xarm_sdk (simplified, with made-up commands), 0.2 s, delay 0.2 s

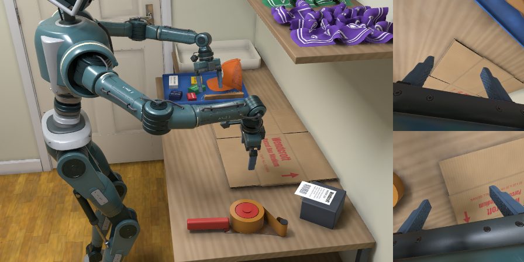R 503 -462 947, 7 24 -97, 23 94 24, 110. L 584 84 928, 2 -35 -94, 99 13 -2, 88. Base. Camera -88 -1608 1828, 29 80 -53, 94 -34 -1
right.set_servo_cartesian([503.0, -461.8, 947.3, 165.9, 0.5, 166.3])
right.set_gripper_position(850)
left.set_servo_cartesian([584.0, 83.8, 927.7, -178.5, 20.2, 98.0])
left.set_gripper_position(680)
base.move(0.0, 0.0, 0.0)

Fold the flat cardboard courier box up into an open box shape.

right.set_servo_cartesian([544.6, -440.3, 870.3, 166.6, 0.5, 166.3])
left.set_servo_cartesian([579.0, 60.6, 844.7, -179.1, 12.6, 102.2])
